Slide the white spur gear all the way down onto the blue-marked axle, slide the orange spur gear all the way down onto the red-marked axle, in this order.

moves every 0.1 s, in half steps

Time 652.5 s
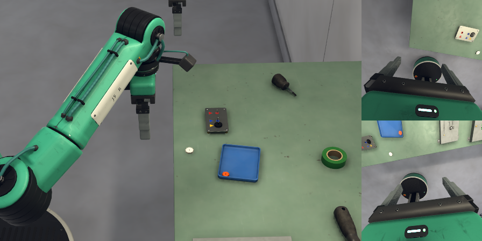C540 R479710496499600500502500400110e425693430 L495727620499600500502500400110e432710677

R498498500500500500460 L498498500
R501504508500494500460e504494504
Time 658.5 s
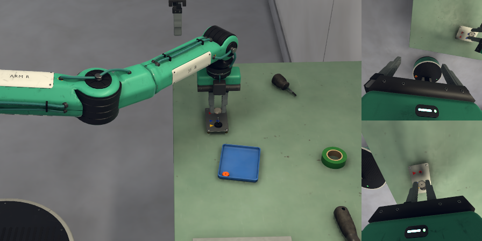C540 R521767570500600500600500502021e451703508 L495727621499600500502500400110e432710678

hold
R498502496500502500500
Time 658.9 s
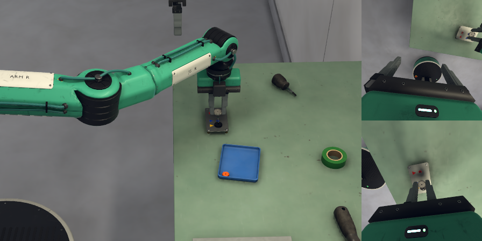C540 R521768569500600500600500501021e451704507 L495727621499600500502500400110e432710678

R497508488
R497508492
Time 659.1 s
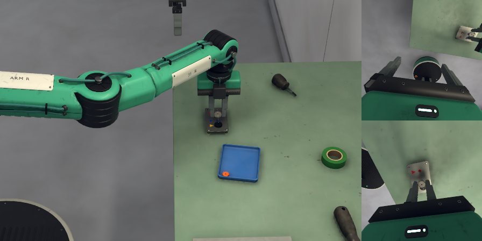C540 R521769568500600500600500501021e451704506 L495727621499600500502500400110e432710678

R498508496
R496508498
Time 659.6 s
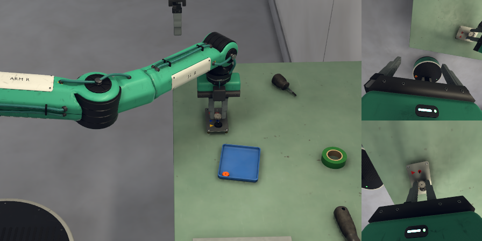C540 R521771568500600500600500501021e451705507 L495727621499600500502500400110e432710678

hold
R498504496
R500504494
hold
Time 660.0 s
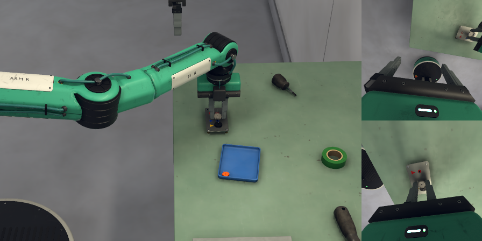C540 R521771568500600500600500501021e451705507 L495727621499600500502500400110e432710678

hold
R498502496
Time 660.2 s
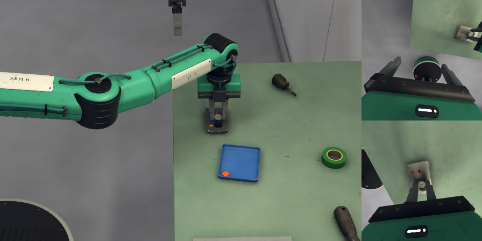C540 R521771568499600500600501501021e451706507 L495727621499600500502500400110e432710678

hold
hold
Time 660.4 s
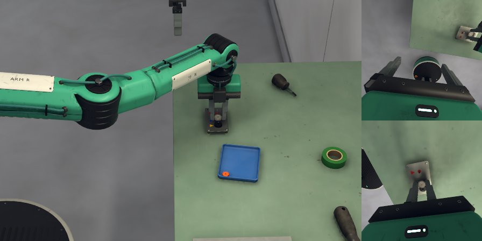C540 R521771568500600500600500501021e451706506 L495727621499600500502500400110e432710678

R498500496
R498504496
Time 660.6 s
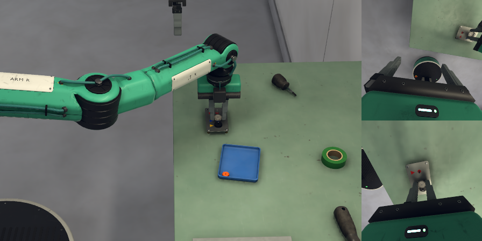C540 R521772568500600501600500501021e451706506 L495727621499600500502500400110e432710678

R498506496
R498506496
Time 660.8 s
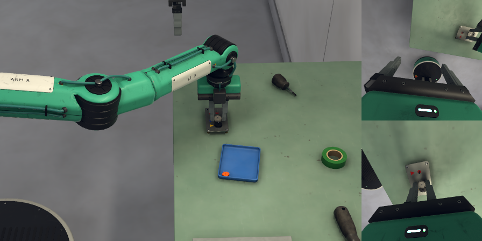C540 R521772568500600501600500501021e451706507 L495727621499600500502500400110e432710678

R498506496
R498508496
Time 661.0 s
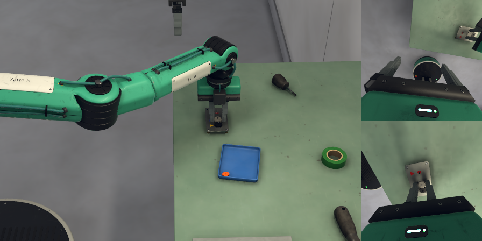C540 R521773568500600500600500501021e450707507 L495727621499600500502500400110e432710678

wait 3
R498498498
hold
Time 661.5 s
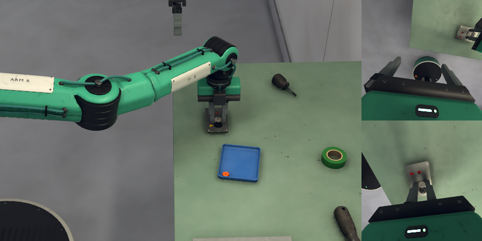C540 R521774568500600500600500501021e450707507 L495727621499600500502500400110e432710678

hold
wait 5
R498498498500500500510
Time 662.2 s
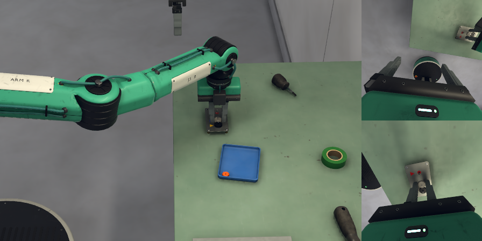C540 R521774568499600500600501501021e450707507 L495727621499600500502500400110e432710678

R498498498500500500509
hold
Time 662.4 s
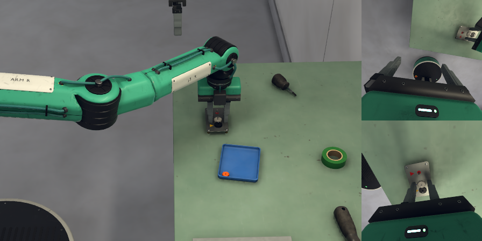C540 R521774568499600500600501501030e450707507 L495727621499600500502500400110e432710678

hold
hold
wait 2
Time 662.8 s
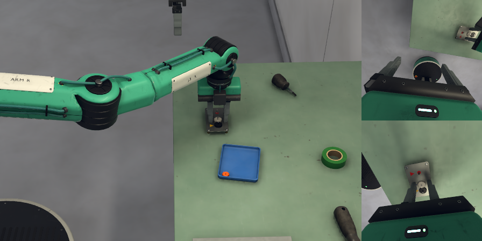C540 R521774568499600500600501501030e450707507 L495727621499600500502500400110e432710678

R496494496
R496480496500502500500
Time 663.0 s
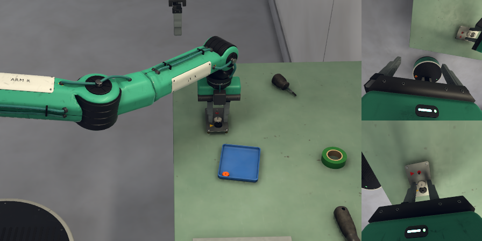C540 R521773568499600500600501500030e450707507 L495727621499600500502500400110e432710678

R497464490500504498500
R498446470500504498500
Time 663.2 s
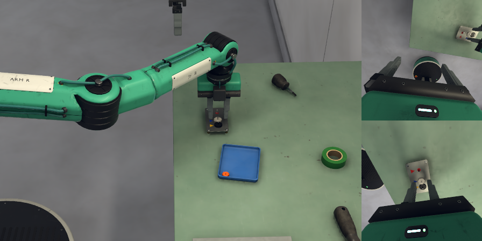C540 R521768566500600500600500499030e451705505 L495727621499600500502500400110e432710678

R498438446500506500500
R500454418502506500500
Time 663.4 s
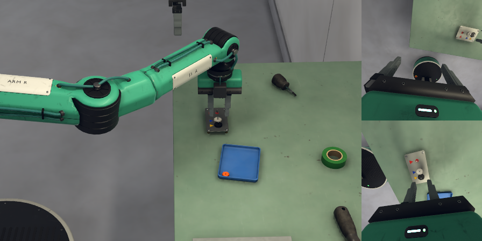C540 R521762560501600500600499497030e451702499 L495727621499600500502500400110e432710678

R500482398502506500470e498494418
R502496390500506502500
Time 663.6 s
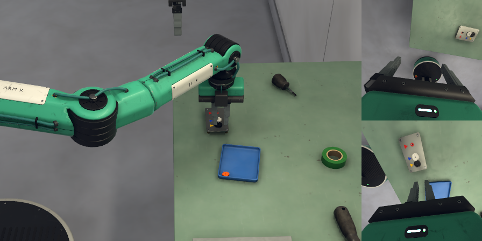C540 R522761548501600500600499494006e451702489 L495727621499600500502500400110e432710678

R502498390500506502500
R500500392500506500500
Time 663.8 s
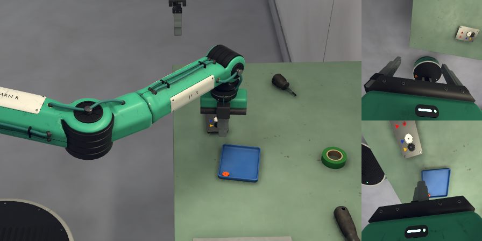C540 R523761536500600500600500492000e450702480 L495727621499600500502500400110e432710678

R500502396500506500500
R501510412500506500500e486504453
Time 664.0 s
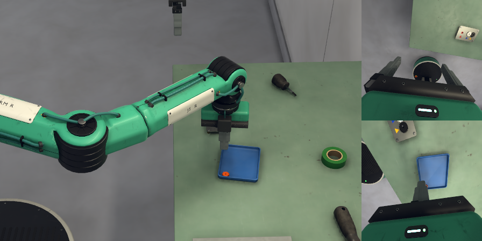C540 R523762525500600500599500490000e448703471 L495727621499600500502500400110e432710678

R501518432500504500500e490506469
R499522462500504500500e495506486
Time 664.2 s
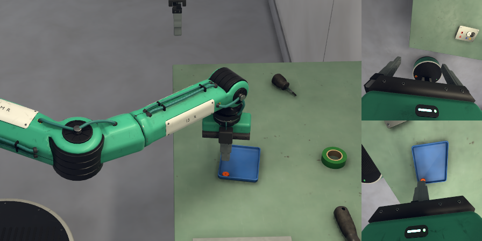C540 R523764519500600501599500488000e446703467 L495727620499600500502500400110e432710678

R499522486e498510502
R498512496
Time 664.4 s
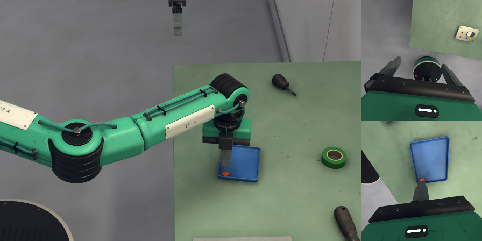C540 R524767518500600501599500488000e446704466 L495727620499600500502500400110e432710678

hold
hold
R498500500
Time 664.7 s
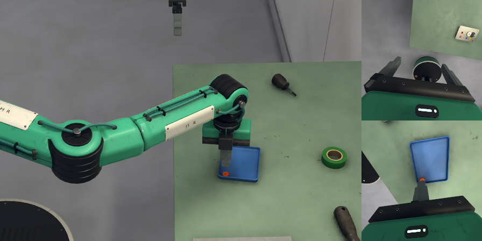C540 R523767518500600501599500488000e446704466 L495727620499600500502500400110e432710678

R498502500
R500512500
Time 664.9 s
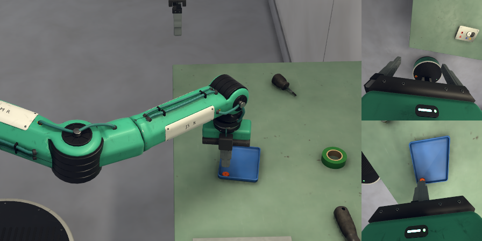C540 R523767518500600501599500488000e446704466 L495727620499600500502500400110e432710678

R502522498
R500526498
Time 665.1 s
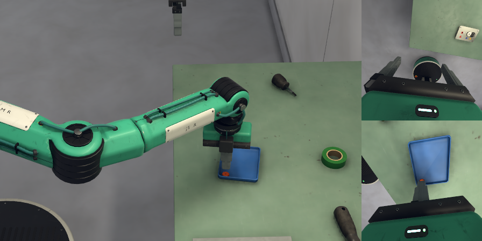C540 R524770518500600500599500487000e446705467 L495727620499600500502500400110e432710678

R500524500498500500500
R500520500
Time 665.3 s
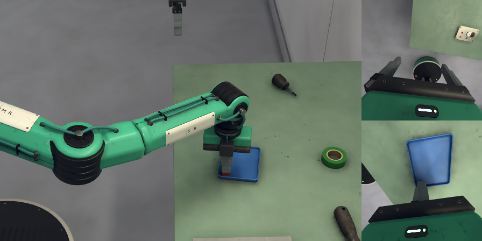C540 R524773518500600500599500488000e446707468 L495727620499600500502500400110e432710678

R498512500
R502504502
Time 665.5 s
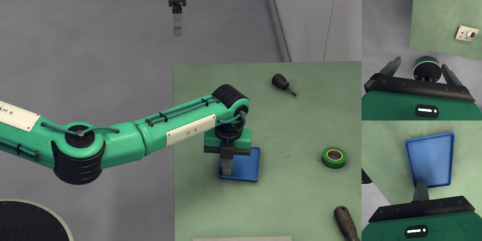C540 R524774518500600500599500487000e446708468 L495727621499600500502500400110e432710678

R508502505
R513502507
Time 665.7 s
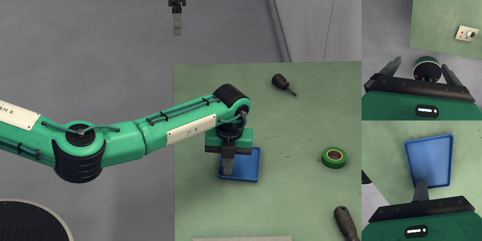C540 R525774519500600500599500488000e446708470 L494727620499600500502500400110e432710678

R514502505
R512502505
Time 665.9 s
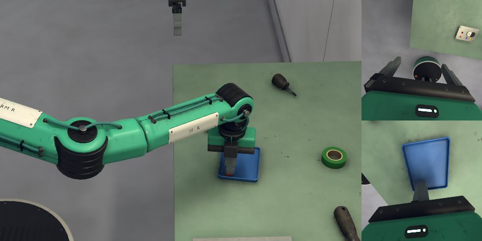C540 R527774519500600500599500488000e447707472 L495727621499600500502500400110e432710678

R510500503
R504488502
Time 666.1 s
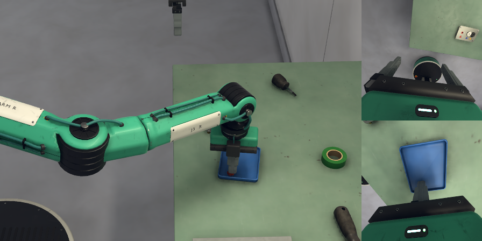C540 R528774520500600500599500487000e448707474 L495727621499600500502500400110e432710678

R498474498500500498530
R494468494
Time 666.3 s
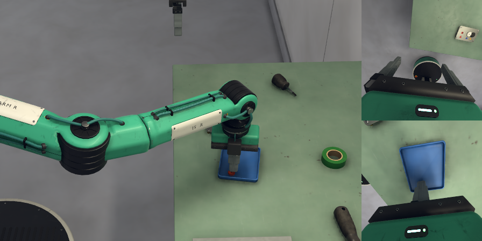C540 R529772520500600499599500487008e448706473 L495727621499600500502500400110e432710678

R491474493
R494484494
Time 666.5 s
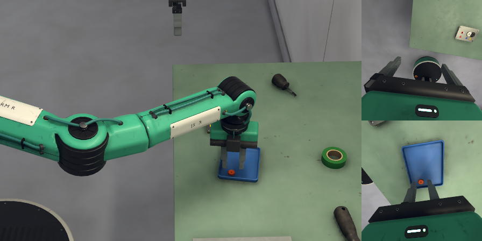C540 R528769519501600499599499488030e447705472 L495727620499600500502500400110e432710678

hold
hold
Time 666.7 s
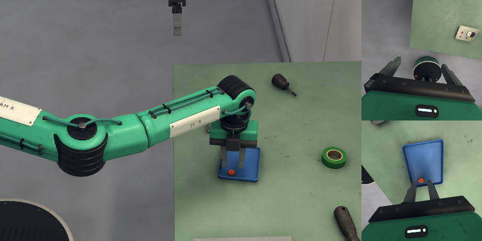C540 R528769519501600499599499487030e447705471 L495727620499600500502500400110e432710678

hold
R494510500500492502497
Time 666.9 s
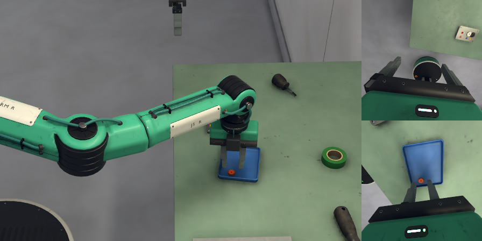C540 R528769519500600499599500487030e447705471 L495727621499600500502500400110e432710678

R492520501500484502500
R494524500502480500500
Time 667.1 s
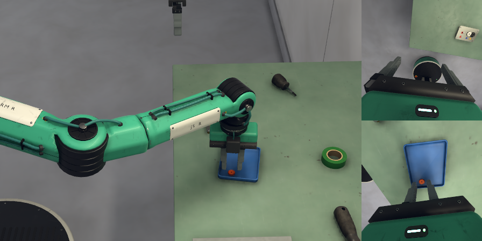C540 R527771519499600500600501493027e447706472 L495727621499600500502500400110e432710678

R498520498502480500500
R498516498500488500500
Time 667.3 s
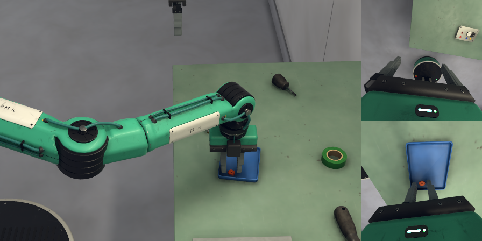C540 R527774519499600500600501501027e447707472 L495727620499600500502500400110e432710678

R496510500
hold
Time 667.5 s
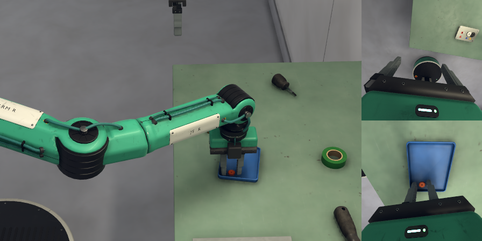C540 R527775519499600500600501503027e447708472 L495727620499600500502500400110e432710678

hold
R498498498500500500473
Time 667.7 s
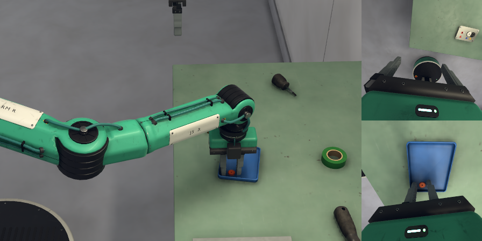C540 R527775519499600500600501503027e447708472 L495727620499600500502500400110e432710678

hold
hold
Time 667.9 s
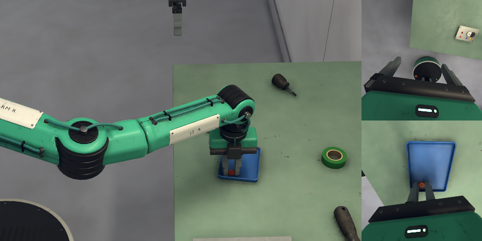C540 R527775519499600500600501503017e447708472 L495727620499600500502500400110e432710678

hold
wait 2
R498482498
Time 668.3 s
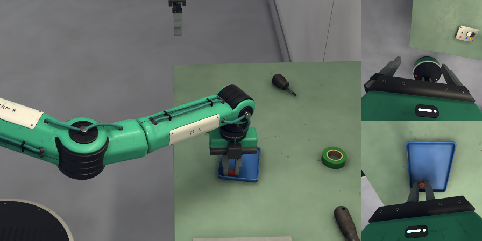C540 R527775519499600500600501503017e447708472 L495727620499600500502500400110e432710678

R496464502e504480502
R495444516e507472508
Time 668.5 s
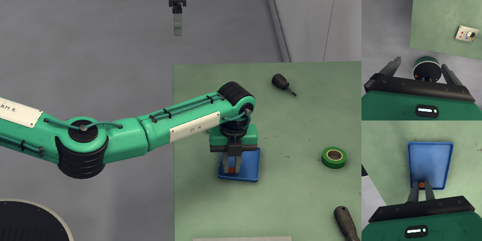C540 R527772519499600500600501503017e447706471 L495727620499600500502500400110e432710678

R493436537e512468521
R491450569
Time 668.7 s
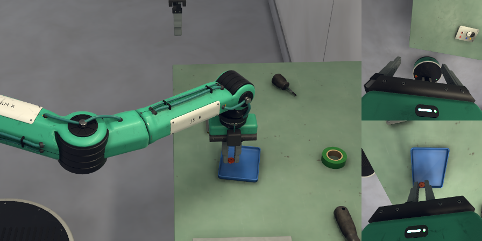C540 R527765523500600500600500503017e448703472 L495727620499600500502500400110e432710678

R489476595
R486492609
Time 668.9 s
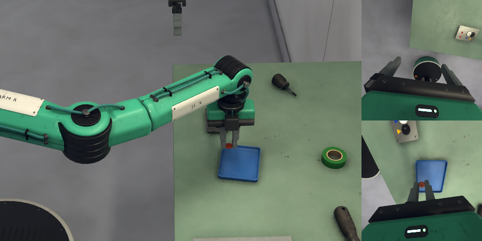C540 R526762533499600500600501503017e450702479 L495727620499600500502500400110e432710678

R486496609
R486498609
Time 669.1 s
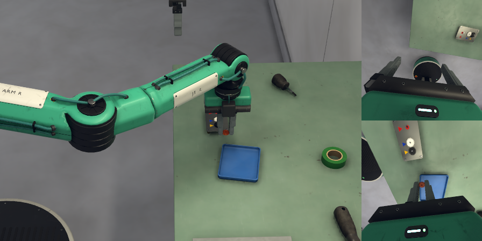C540 R524762545499600500600501503017e451702487 L495727621499600500502500400110e432710678

R486498607
R488498605e501494598
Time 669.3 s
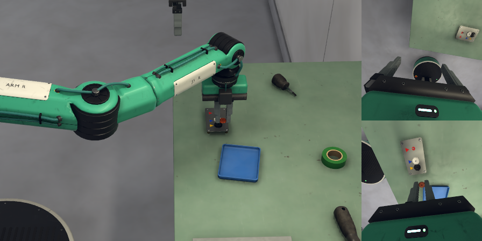C540 R523762557499600500600501503017e451702497 L495727621499600500502500400110e432710678

R488500601502498498500e499492598
R489506587
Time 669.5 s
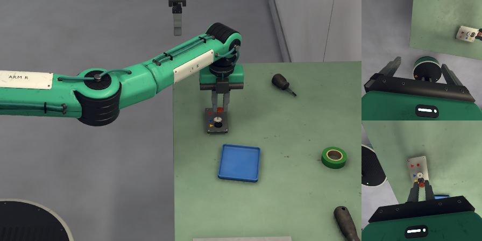C540 R522762568499600500600501503017e451701507 L495727621499600500502500400110e432710678

R489514567500500498500
R493520539
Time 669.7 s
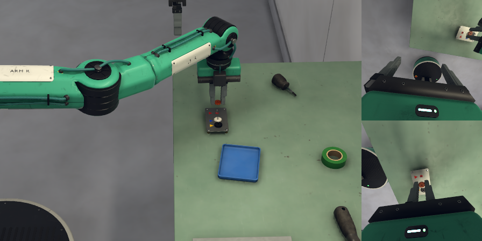C540 R521764576500600500600500503017e450702515 L495727621499600500502500400110e432710678

R497520514
R498512500
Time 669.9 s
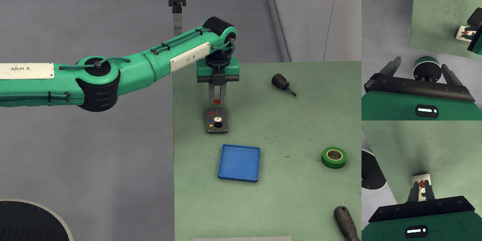C540 R521766578500600500600500503017e450703518 L495727621499600500502500400110e432710678

hold
hold
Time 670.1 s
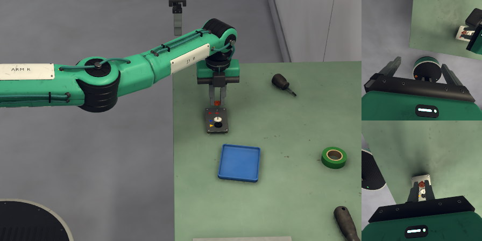C540 R521767578500600500600500503017e449703518 L495727621499600500502500400110e432710678

hold
hold
hold
